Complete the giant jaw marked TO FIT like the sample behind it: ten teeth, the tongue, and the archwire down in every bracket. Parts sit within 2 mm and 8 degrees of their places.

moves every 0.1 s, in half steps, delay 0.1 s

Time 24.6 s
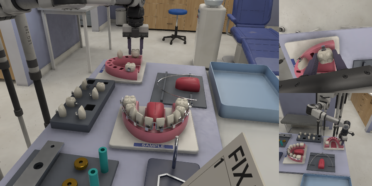C529 R495589497500600500600500498040e450516419

hold
R500500500
hold
hold
hold
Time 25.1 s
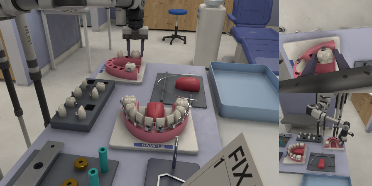C529 R495590497500600500600500498048e450517419

R500482500
R500464500500502500500
R499442497
R496432488500504500492
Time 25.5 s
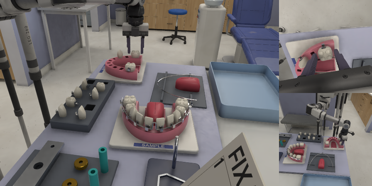C529 R494581497500600500600500497048e449513419

R488438465500504500500
R476458435500504500500
R467480413500504500500
R462496399500504500500
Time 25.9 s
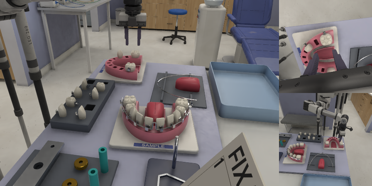C529 R490574485500600500600500495040e441508409

R460506395499504502500
R461508394499506502500
R461508394
R461506394500504500500
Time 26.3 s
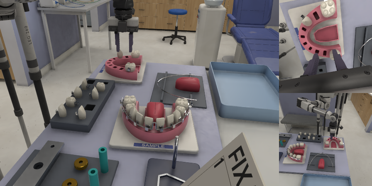C529 R481575461500600500600500491040e425507393

R460506395500504500500
R458508394500506500500
R459510393499506502500
R461510394499504502500
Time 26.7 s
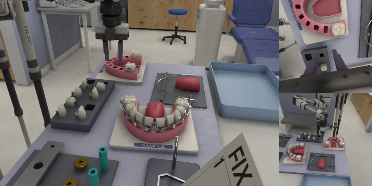C529 R474576441500600500599500488040e406509382

R460510395499504502500
R461512397500506500500
R462518402
R467522413500504500500
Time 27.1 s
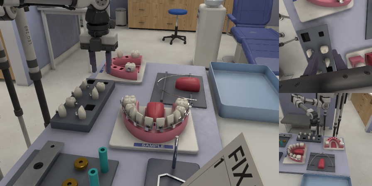C529 R465580418500600500599500484040e387511375

R474522434
R484518456499502502500
R493512478
hold
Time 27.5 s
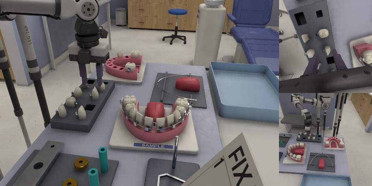C529 R462583410500600500599500483040e379513374

hold
hold
R502512501
R502526501
R502538501
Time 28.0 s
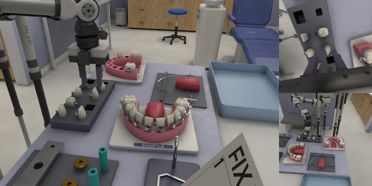C529 R462586410500600500599500483040e380514374

R502542501
R502536501
R501526498501500498492
R500514500
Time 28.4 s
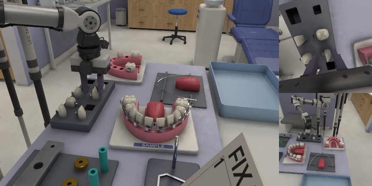C529 R462593410500600500599500483040e381518373

hold
R500502500
R500500500500500500492
hold
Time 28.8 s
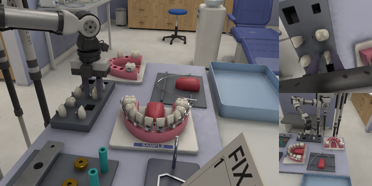C529 R462594410500600500599500483029e381518373

R500500500500500500492
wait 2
R500482500
R500462500e494486501
R500436500499502502500e492474502
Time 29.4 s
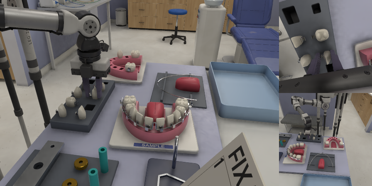C529 R462590410500600500599500483028e380517373

R502420501499504502500
R500414510500506500500
R501422527500506500500
R503444560500508500500
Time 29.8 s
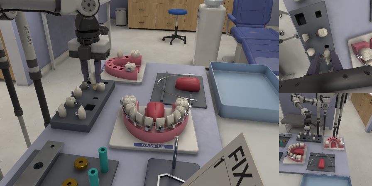C529 R462573412500600500598500480028e380509375

R504466590500508500500
R506484608500508500500
R506494613500508500500
R505500614502508501500
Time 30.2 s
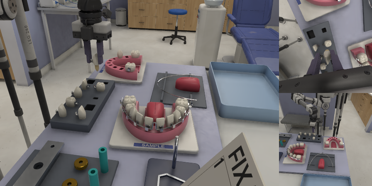C529 R464569433500600499597500474028e391503378

R505502614502508501500
R505500614500508500500
R506500613500508500500e592512536
R507502614501508498500e596524541
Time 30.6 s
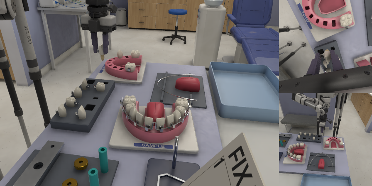C529 R464569457500600499595500468028e409501385

R506506613501508498500
R505510607500508500500
R504512597500508500500
R504514573
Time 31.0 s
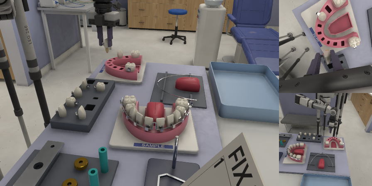C529 R465570476500600499593500463028e427502397

R502514547
R501508523503502499500
hold
hold
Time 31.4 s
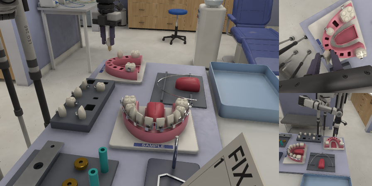C529 R466573485500600500592500461028e432502401

R500500500
R500504500
R500514500
R499528497
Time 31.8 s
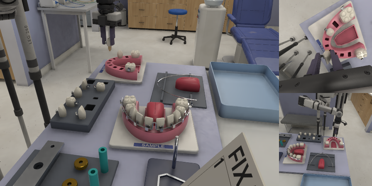C529 R466574485500600500592500461028e432503401

R499540497
R499548497
R500544500
R500534500
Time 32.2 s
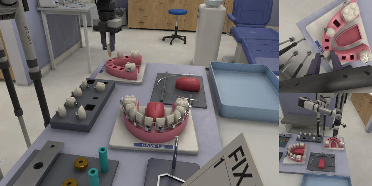C529 R466582485500600500592500461028e434507401

R500526500
R498524499500500500510
R498522499500500500508
R500520500
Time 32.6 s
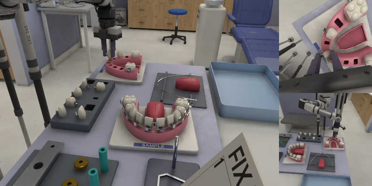C529 R466588485500600500592500461028e435509401

R500512500
hold
R500500500
hold
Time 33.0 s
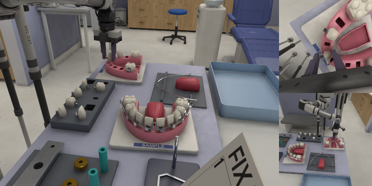C529 R466589485500600500592500461036e435510401

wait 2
R500484500500498500500
R500468500
R499446497500496500500
R498436492500494500506
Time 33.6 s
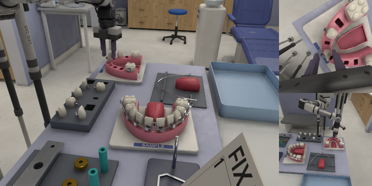C529 R466583485500600500593500463036e434507401

R494440469500494500500
R487458445500494500500
R480478419500494500500
R476494407499494502500
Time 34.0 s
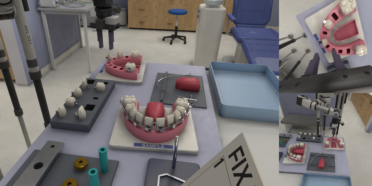C529 R463574474500600500594500467042e423503393

R475506398499492502500
R473508397500492500500
R473508397500492500500
R473508397500492500500
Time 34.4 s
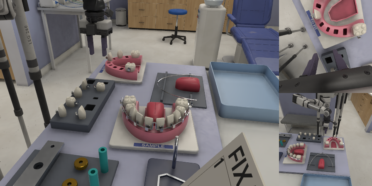C529 R458575453500600500596500472042e403506381

R475510398500492500500
R475512398499492502500
R475514398499492502500
R474516400498492499500
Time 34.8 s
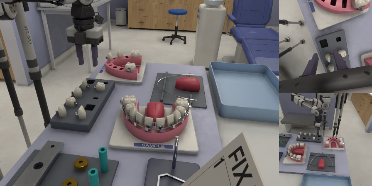C529 R452578429500600500598500479042e382510375

R476518407498494499500
R478520418500494500500
R485520439
R491518460499496502500
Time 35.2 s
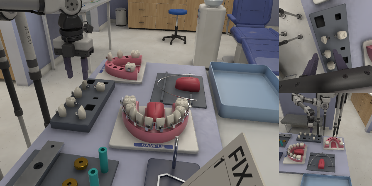C529 R448582415500600501598500482042e367514373

R496510481
hold
hold
hold
R500512500e499514497
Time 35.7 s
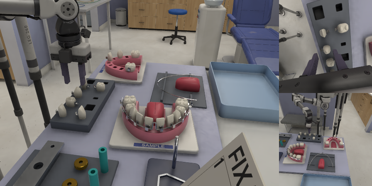C529 R448583412499600500599500483042e366514373

R498526499
R498540499
R500542500
R500536500
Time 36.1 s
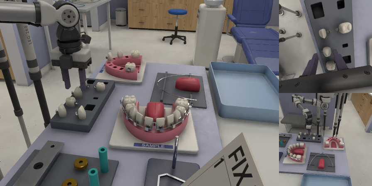C529 R447591412499600500599501483042e367519373

R500526500501500498492
R500514500
R500506500
hold
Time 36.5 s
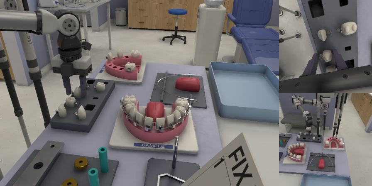C529 R448593412500600500599500483034e367521372

R500500500500500500492
R500500500
hold
R500500500500500500492
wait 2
R500484500
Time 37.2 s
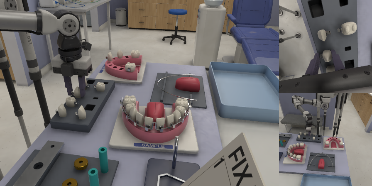C529 R448594412500600500599500483033e367521372

R500466500
R500442500500490500500
R500428500500480500500
R504420505500470500500
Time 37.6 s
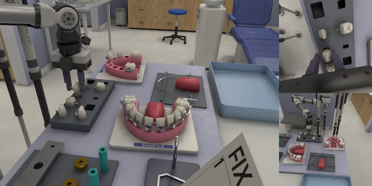C529 R448585412500600500599500488033e365515373

R509424516499466502500
R519442537499464502500
R530460559500464500500
R537480573500462500500
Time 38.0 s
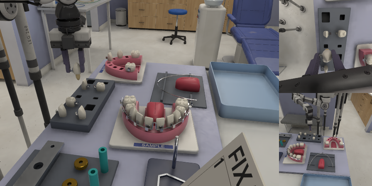C529 R451570419500600500599500515033e372510374

R538492579500462500500
R538498579500462500500
R538500579501462498500
R538502579501462498500
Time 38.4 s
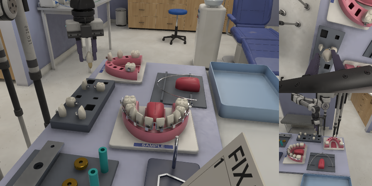C529 R458569434500600500592500538033e390509376

R538502579500462500500
R539504577500462500500
R539506577500464500500
R538508576500464500500
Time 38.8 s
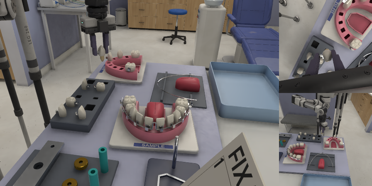C529 R467570452500600499577500564033e409509383

R534512574500464500500
R528514558501472498500
R520512538501480498500
R511506519
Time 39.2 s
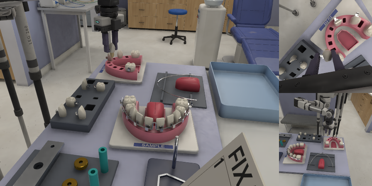C529 R473572464500600499562500579033e421511389

hold
hold
R498500499
R498502499
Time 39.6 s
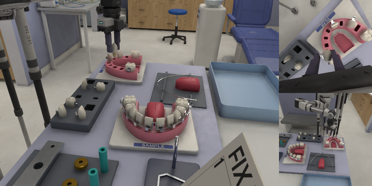C529 R473573465500600500561500579033e422511390

R500514500
R502528501
R502542501
R500546500
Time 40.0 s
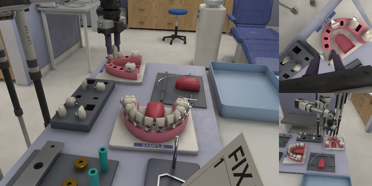C529 R474577465500600500561500579033e423514390

R500542500
R500532500
R500526500
R500524500502498501510
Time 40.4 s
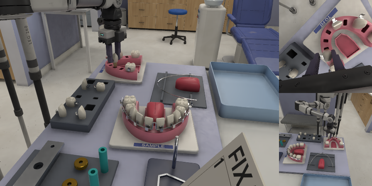C529 R474585465500600500561500579033e424517390

R500522500502498501508
R500520500500500500500
R499512502
hold
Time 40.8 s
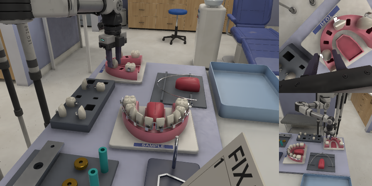C529 R474589465500600500560500580043e424519390

R500500500
hold
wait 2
R500482500500506500500
R501462498500512500500
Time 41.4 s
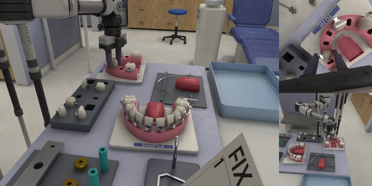C529 R474588465500600500562500579041e424519390

R499442494500518500500
R497432486500524500497
R492442458500528500500
R487462426500532500500
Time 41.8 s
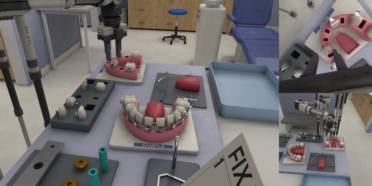C529 R473576461500600500573500568041e419512388

R480486402500534500500
R478500391500536500500
R478508386500536500500
R478508386499536502500
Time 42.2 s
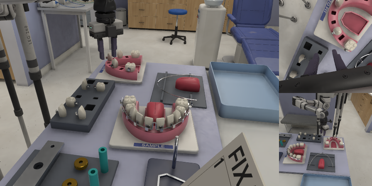C529 R469575440501600500588499548038e401512379

R478508386499538502500
R478508386500538500500
R478510386500538500500
R478510386500536500500
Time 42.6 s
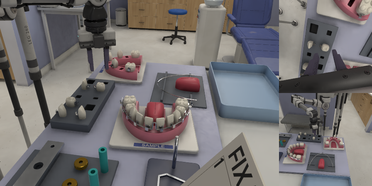C529 R465576419500600500597500526038e383513374

R479512389500536500500
R479514389499536502500
R480518394497536501500
R482520406498532499500
